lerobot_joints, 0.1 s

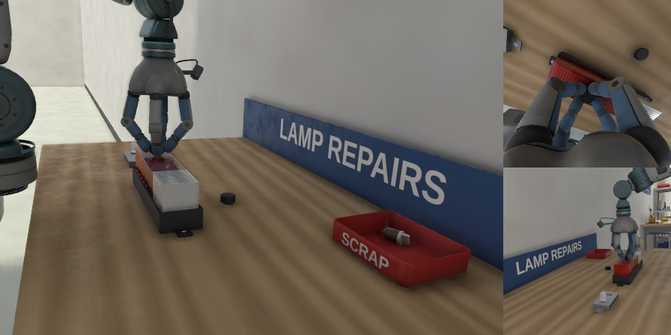R joints 29 -42 -9 125 -1 64 119, 466 -18 950, 0 0 -100, -27 -96 0, 20, tips 0 -15 156, 16 0 156, 0 24 156, -23 0 157. Torso joints 528. Base. Camera 340 -815 1130, 36 90 -27, 93 -36 5
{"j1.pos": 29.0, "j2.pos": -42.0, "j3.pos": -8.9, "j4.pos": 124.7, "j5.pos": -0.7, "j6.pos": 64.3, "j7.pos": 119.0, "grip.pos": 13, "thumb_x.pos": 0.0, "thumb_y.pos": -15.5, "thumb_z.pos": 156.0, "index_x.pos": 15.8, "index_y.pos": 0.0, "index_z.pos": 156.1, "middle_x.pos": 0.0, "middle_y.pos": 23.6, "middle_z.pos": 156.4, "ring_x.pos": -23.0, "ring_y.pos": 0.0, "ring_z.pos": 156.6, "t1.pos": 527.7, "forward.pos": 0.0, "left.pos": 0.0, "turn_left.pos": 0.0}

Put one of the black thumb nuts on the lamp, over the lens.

{"j1.pos": 25.4, "j2.pos": -36.1, "j3.pos": -10.6, "j4.pos": 126.1, "j5.pos": -0.5, "j6.pos": 64.5, "j7.pos": 145.6, "grip.pos": 3, "thumb_x.pos": 0.0, "thumb_y.pos": -1.4, "thumb_z.pos": 148.7, "index_x.pos": -7.2, "index_y.pos": 3.0, "index_z.pos": 142.1, "middle_x.pos": 0.0, "middle_y.pos": -5.4, "middle_z.pos": 138.5, "ring_x.pos": 7.0, "ring_y.pos": 3.0, "ring_z.pos": 138.5, "t1.pos": 527.8, "forward.pos": 0.0, "left.pos": 0.0, "turn_left.pos": 0.0}
